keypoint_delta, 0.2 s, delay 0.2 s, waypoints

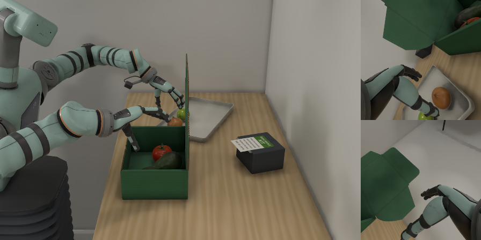R -71 507 990, 58 76 28, 69 -65 33, 81, tips 13 -10 103, 18 89 104, 3 90 105. L -37 664 1507, 24 96 11, -89 18 42, 75, tips 13 5 104, 18 -83 105, 4 -83 105. Base. Camera 1627, 0 43 90, 100 0 0

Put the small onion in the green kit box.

R501500501498500497499501498t500500500i500500500m500500500 L510536504494502499503500498t500500500m500500500 B500501500
